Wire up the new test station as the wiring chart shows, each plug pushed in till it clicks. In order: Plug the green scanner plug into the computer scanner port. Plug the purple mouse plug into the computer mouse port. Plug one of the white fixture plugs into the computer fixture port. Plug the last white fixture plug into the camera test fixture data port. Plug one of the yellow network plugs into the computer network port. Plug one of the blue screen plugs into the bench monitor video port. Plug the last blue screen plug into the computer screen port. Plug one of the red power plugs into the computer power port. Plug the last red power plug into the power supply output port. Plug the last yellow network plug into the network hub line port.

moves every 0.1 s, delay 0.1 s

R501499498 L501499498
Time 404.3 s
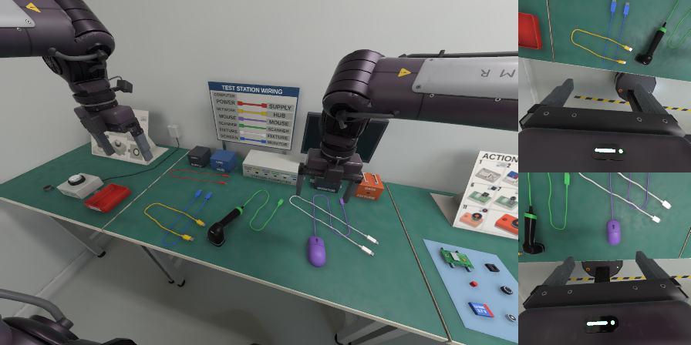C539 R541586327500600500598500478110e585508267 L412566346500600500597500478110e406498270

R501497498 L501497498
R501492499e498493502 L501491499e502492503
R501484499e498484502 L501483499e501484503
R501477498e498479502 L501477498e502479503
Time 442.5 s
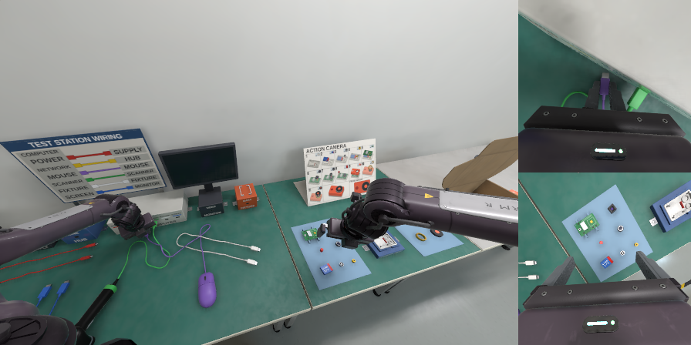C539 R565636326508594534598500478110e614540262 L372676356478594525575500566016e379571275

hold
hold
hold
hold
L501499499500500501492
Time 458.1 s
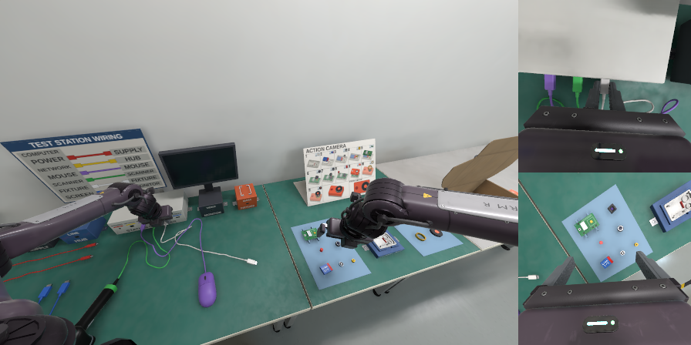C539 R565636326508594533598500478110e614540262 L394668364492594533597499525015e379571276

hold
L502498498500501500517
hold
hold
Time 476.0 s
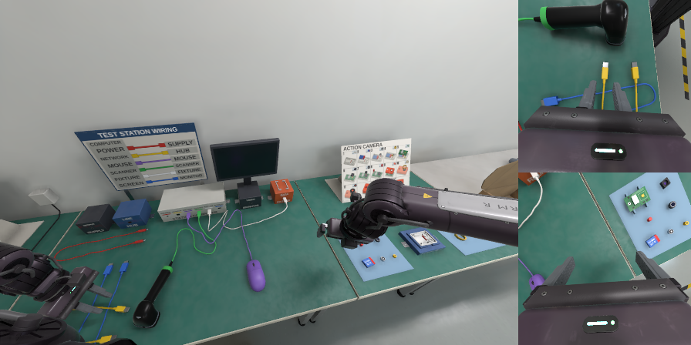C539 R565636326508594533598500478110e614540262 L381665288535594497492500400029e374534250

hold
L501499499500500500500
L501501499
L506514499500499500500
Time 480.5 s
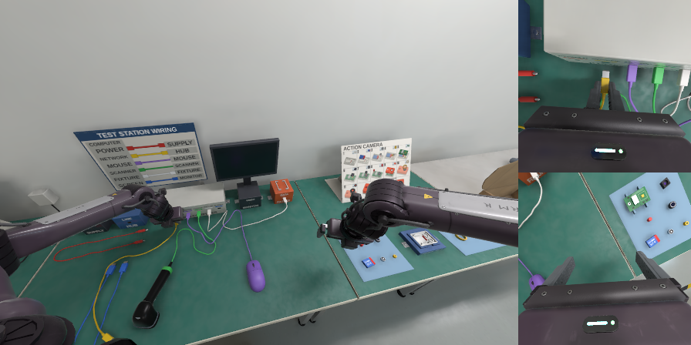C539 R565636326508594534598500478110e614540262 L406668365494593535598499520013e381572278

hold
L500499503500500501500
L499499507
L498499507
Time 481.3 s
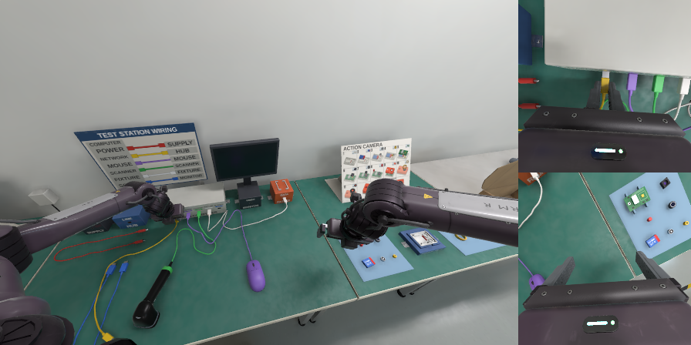C539 R565636326508594534598500478110e613540263 L405668369493594534598500520013e383574282

L497499517501500500500
L498500513
hold
hold
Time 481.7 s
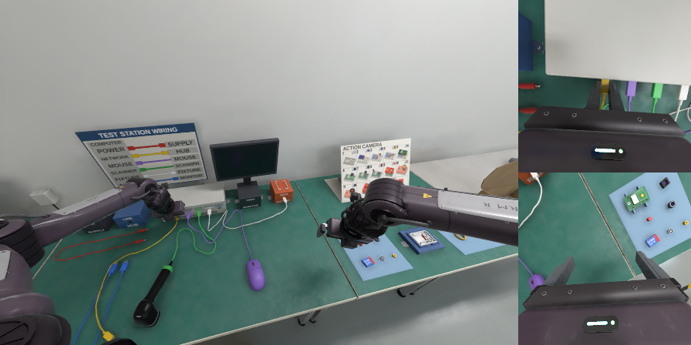C539 R565636327508594534598500478110e613540263 L404668373493594533598501519013e384575285

hold
L500500502
L501499498
L502499497
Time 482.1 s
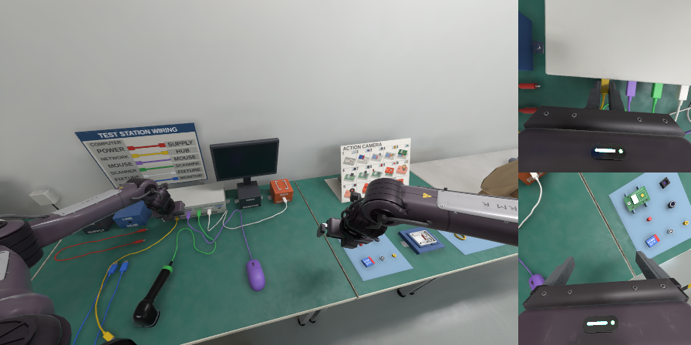C539 R565636327508594533598500478110e613540262 L405668372492594535598501520013e384574283

L502499497
hold
hold
L502499498500501500517
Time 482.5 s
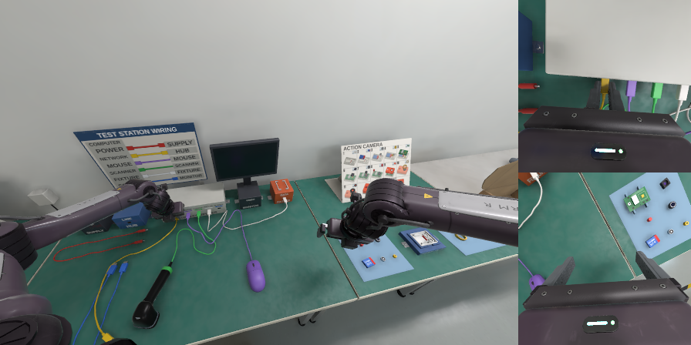C539 R565636326508594533598500478110e614540262 L405668371493593535598500520013e383574282

hold
hold
hold
L500499498
hold
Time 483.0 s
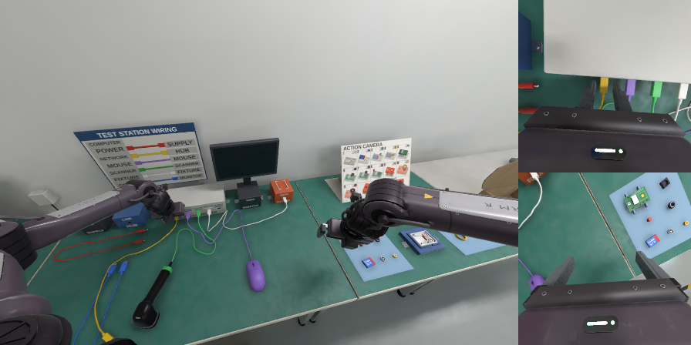C539 R565636326508594534598500478110e613540262 L405668371493593535598500519030e383574282

hold
hold
hold
L500489492500500500506
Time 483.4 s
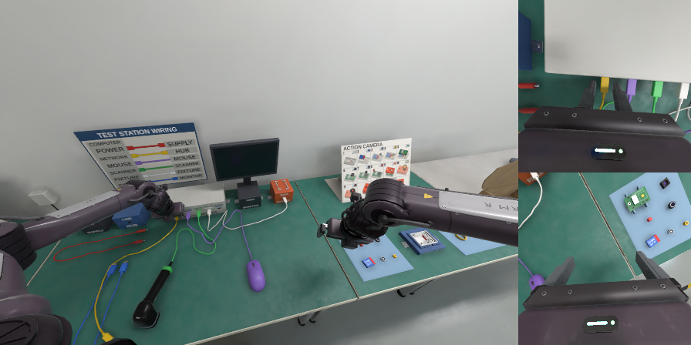C539 R565636326508594533598500478110e613540262 L405668371493593535598500519030e383574282

L498478483
L494471472
L490470463
L484475458
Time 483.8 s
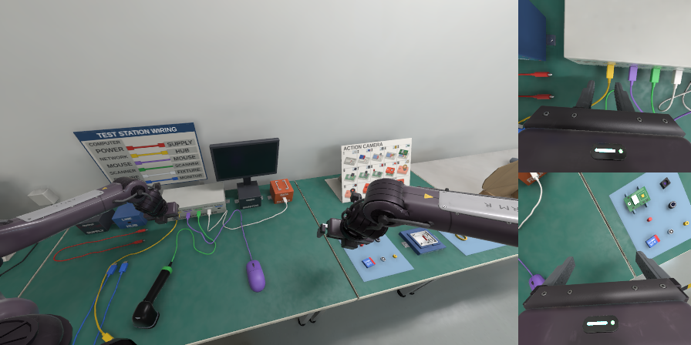C539 R565636326508594533598500478110e613540262 L402657360493593535598500519036e376565272

L478484456499500500500
L474493455
L472498457
L472501457
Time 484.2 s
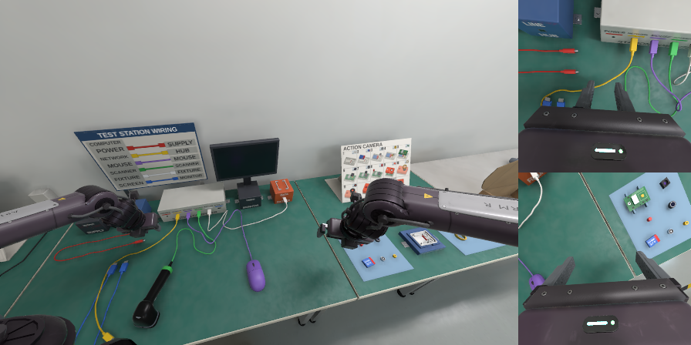C539 R565636326508594533598500478110e614540262 L391653341493594534598501519036e371550257

L472501456499501499500e499473470
L471500455
L471502457500501500500
L472511461
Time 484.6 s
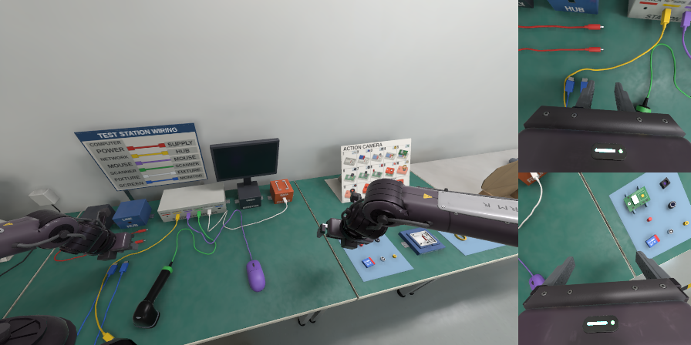C539 R565636326508594534598500478110e614540262 L378655323494594534598500518036e372538244

L474518468
L482522484
L493521498
L500512502
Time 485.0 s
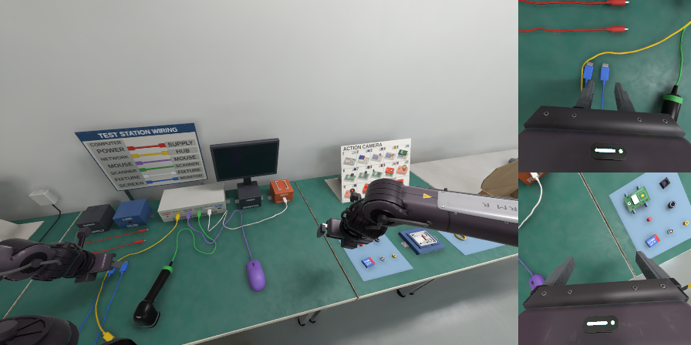C539 R565636326508594533598500478110e614540263 L370664315494594534598500518036e372539245

hold
L500498498
L500498498500500500500
hold
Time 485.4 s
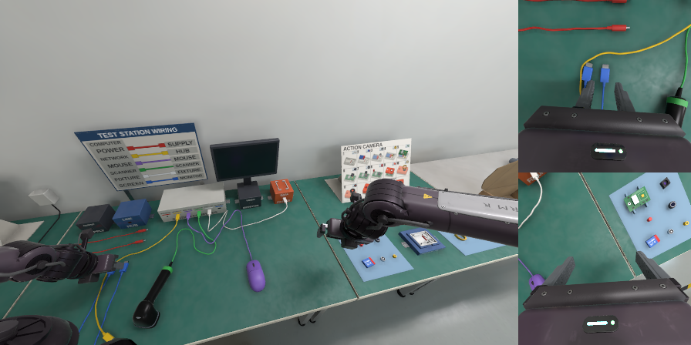C539 R565636326508594534598500478110e614540262 L370664315494594534598500518036e372539245

L500502501
L500515505
L500528508500501500500
L500528508
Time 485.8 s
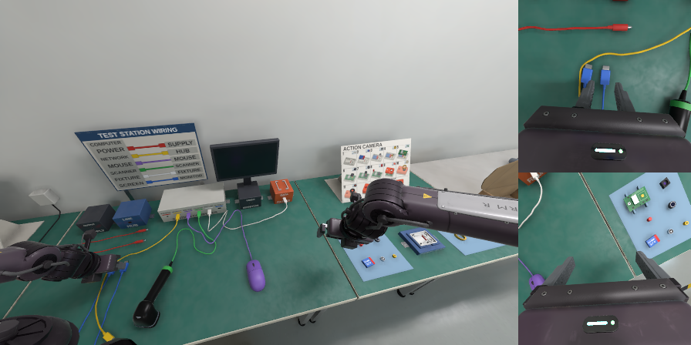C539 R565636326508594534598500478110e613540263 L370671318494594533599500517036e371544250

L499520507
L500510503
hold
hold
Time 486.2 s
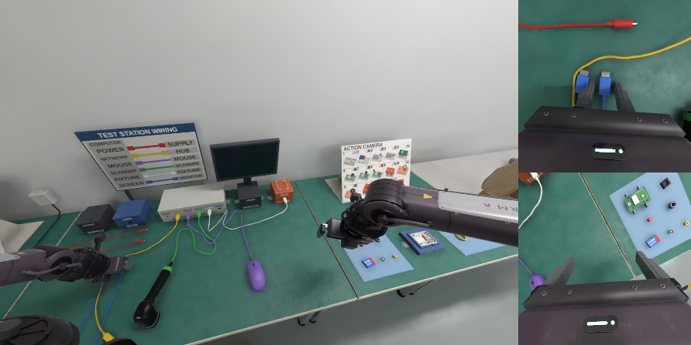C539 R565636326508594534598500478110e614540262 L369677320494594533599500517036e371548253

L501499499500500500464
hold
hold
hold
hold
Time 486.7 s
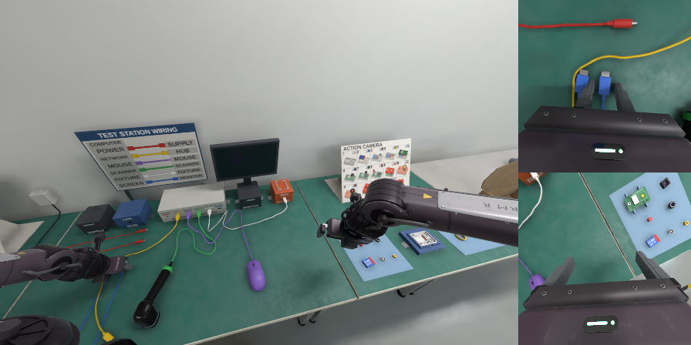C539 R565636326508594533598500478110e614540262 L370677320494594533599500517024e371548253

hold
hold
hold
L502487500
L505474501
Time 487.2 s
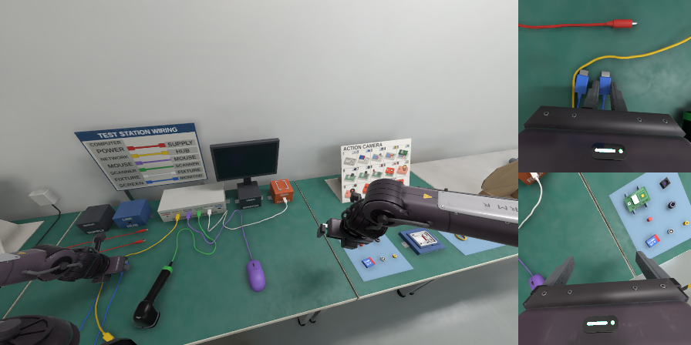C539 R565636326508594533598500478110e614540262 L370677320494594533599500517019e371547252

L508462504
L511456508
L514459518
L518467529
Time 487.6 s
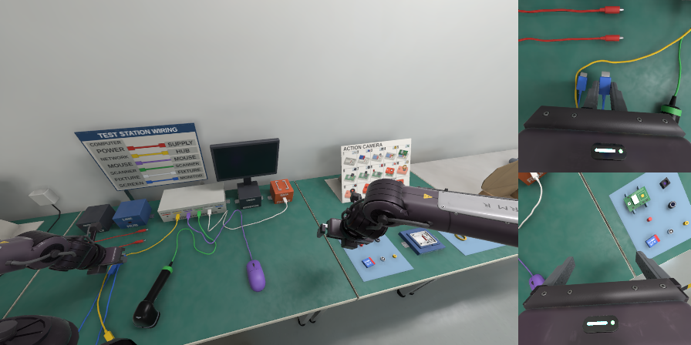C539 R565636326508594534598500478110e614540262 L373660323494594534599500517019e372540246

L520481538
L522493543
L529498540500499500500
L536499534
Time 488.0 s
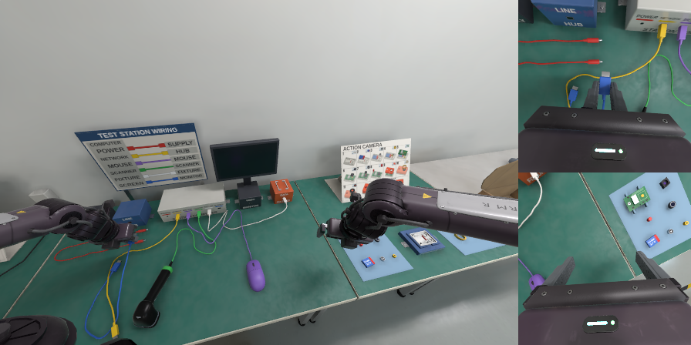C539 R565636326508594533598500478110e614540262 L383653340495594533599500517019e371550256

L542499525
L546500518
L549501515
L549501513
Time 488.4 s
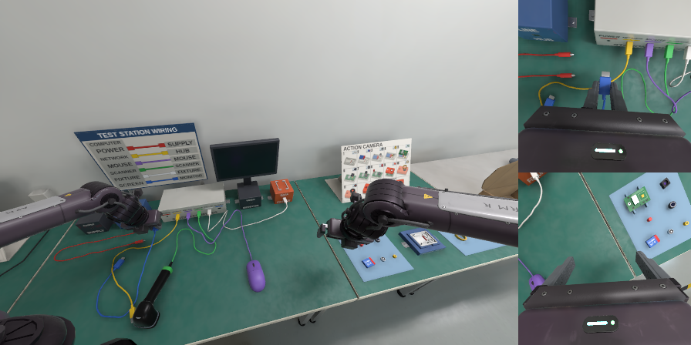C539 R565636326508594534597500478110e614540262 L401654351494594533598500518019e374560267

L548501513
L549501513
L549501513e521521533
L549501512e524518534
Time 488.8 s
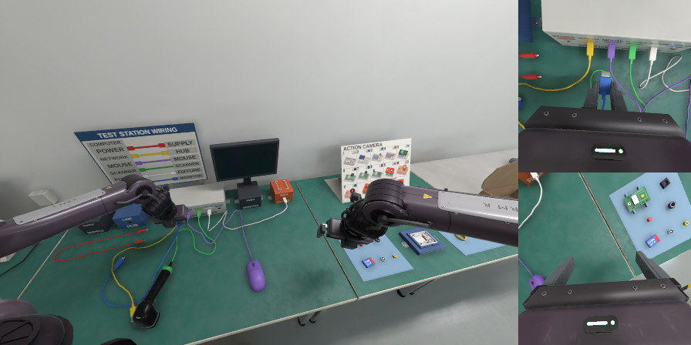C539 R565636326508594533598500478110e613540262 L422655357494594533598500518019e381570280

L549501512
L549502512500499500500
L549501512
L549501512
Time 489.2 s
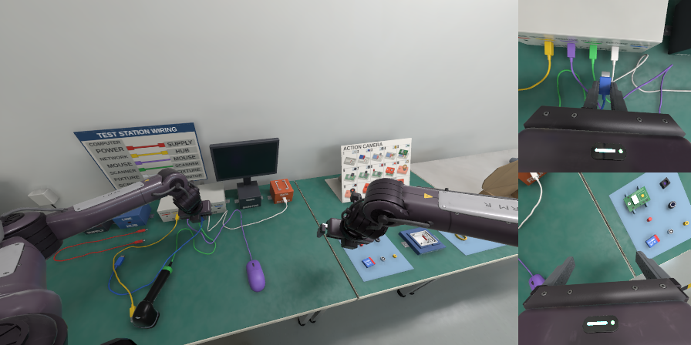C539 R565636326508594533598500478110e613540262 L444655363494594533598500518019e394578293

L549501512
L549501512
L549500512
L548501512
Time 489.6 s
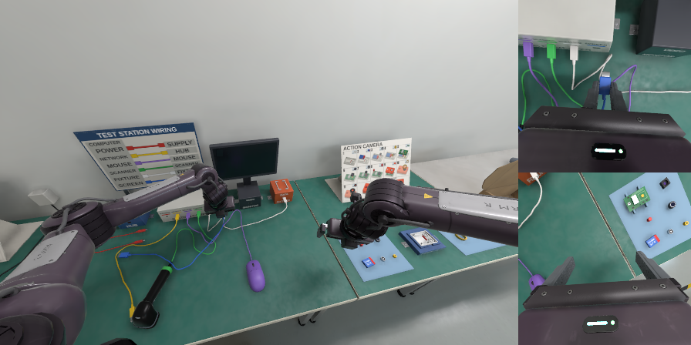C539 R565636326508594533598500478110e613540262 L465656368494594533598500518019e411583304

L548502513e547501520
L546505514
L540513518501499500500
L530522520
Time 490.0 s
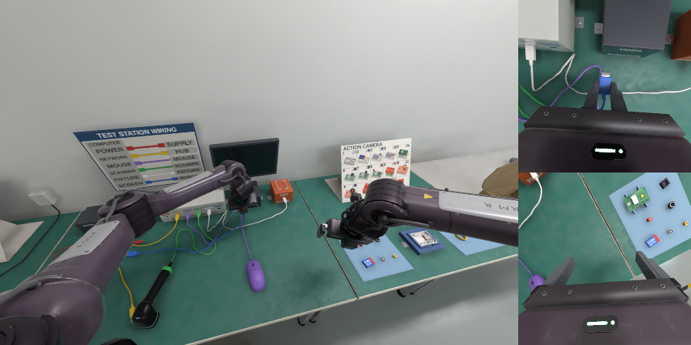C539 R565636326508594534597500478110e613540262 L485659375494594533598500519019e431584311

L515522517
L503517511
L497510504
hold
